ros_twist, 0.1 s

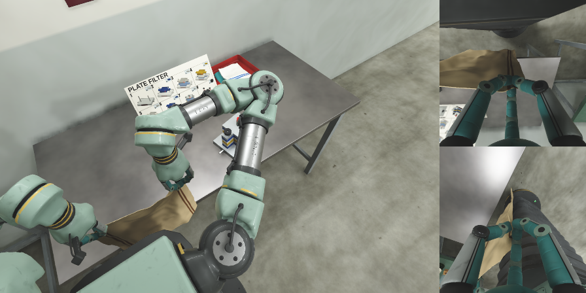R 287 -215 314, 0 0 -100, -100 2 0, 2, tips 0 -8 145, 10 1 146, 4 7 142. L 290 37 296, 0 0 -100, -45 89 0, 0, tips 0 5 147, 5 -3 147, -9 -8 146. Base. Camera -39 -178 913, 50 -28 -82, -55 -83 -5

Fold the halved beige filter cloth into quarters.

right_twist: {linear: {x: 0.000, y: 0.000, z: 0.000}, angular: {x: 0.00, y: 0.00, z: 0.00}}
right_gripper: {position: 0.041}
right_thumb: {thumb_x: 0.000, thumb_y: 0.000, thumb_z: 0.000}
right_index: {index_x: 0.000, index_y: 0.000, index_z: 0.000}
right_middle: {middle_x: 0.000, middle_y: 0.000, middle_z: 0.000}
left_twist: {linear: {x: 0.000, y: 0.000, z: 0.000}, angular: {x: 0.00, y: 0.00, z: 0.00}}
left_gripper: {position: 0.046}
left_thumb: {thumb_x: 0.000, thumb_y: 0.000, thumb_z: 0.000}
left_index: {index_x: 0.000, index_y: 0.000, index_z: 0.000}
left_middle: {middle_x: 0.000, middle_y: 0.000, middle_z: 0.000}
cmd_vel: {linear: {x: 0.000, y: 0.000}, angular: {z: 0.00}}
